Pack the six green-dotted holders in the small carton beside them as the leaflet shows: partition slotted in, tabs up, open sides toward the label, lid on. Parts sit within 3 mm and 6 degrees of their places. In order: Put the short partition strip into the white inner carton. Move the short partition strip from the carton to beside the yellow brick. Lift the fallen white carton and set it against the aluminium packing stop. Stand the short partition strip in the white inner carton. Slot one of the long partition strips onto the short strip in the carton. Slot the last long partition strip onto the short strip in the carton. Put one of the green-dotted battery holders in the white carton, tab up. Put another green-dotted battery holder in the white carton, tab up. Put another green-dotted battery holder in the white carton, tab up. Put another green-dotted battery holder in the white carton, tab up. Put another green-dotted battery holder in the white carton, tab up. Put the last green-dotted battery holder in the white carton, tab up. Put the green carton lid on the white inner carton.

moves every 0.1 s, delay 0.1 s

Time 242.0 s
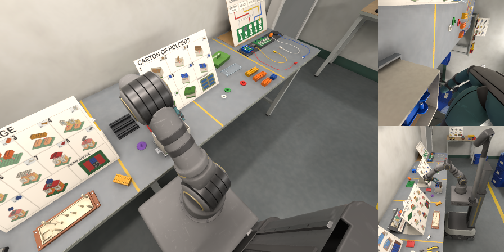C555 R488644356549565443575501566043t512501604i512577605m505536561e480563312 E460555

R500492500e500492500
R500483500e500483500
R500474501e501475500
R501469501e502472498
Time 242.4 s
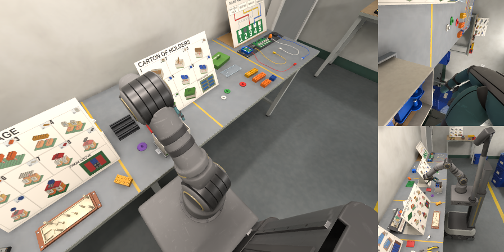C555 R488644356549565443575501566043t512502604i512577605m505536562e480564312 E460555

R501469501e502472498
R501472500e501473499
R500474500e500474500
R500474500e500474500
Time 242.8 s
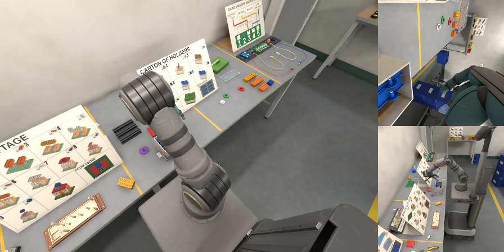C555 R488643356549565443575501566043t512502604i512577605m505536562e481562312 E460555

R500478501e499476501
R500486501e498482502
hold
hold
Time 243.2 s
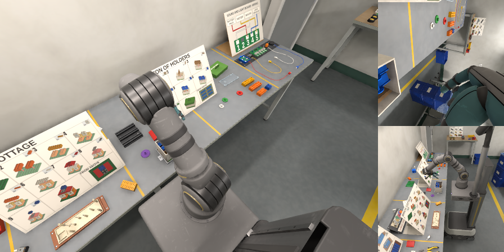C555 R488644356549565443575501566043t512502604i512577605m505536562e480563312 E460555

hold
hold
hold
R506489494
R512477486
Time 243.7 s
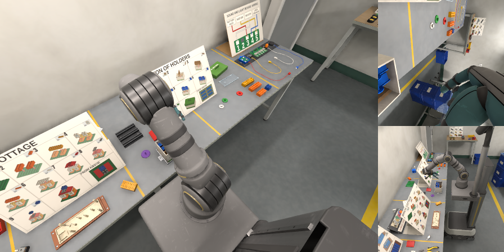C555 R488644356549565443575501566043t512502604i512577605m505536562e481562312 E460555

R522465475
R528461467
R529469466
R525480471
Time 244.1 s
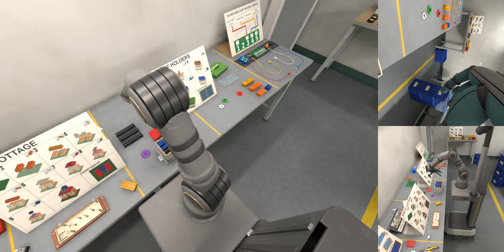C555 R495633347549566443575501566043t512502604i512577605m505536562e488555305 E460555

R515491482
R507496492
hold
hold
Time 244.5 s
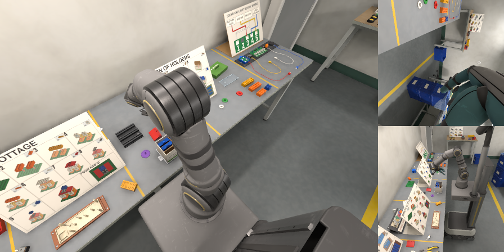C555 R500629341549566443575501566043t512502604i512577605m505536562e496550298 E460555

hold
B500497500
B500488500
B500475500
B501462500
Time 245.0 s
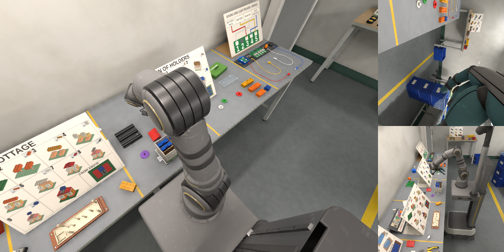C555 R501629341550565443575501566043t512502604i512577605m505536562e497550299 E460555

B501451500
B501442500
R500500501 B501437500
B501434500
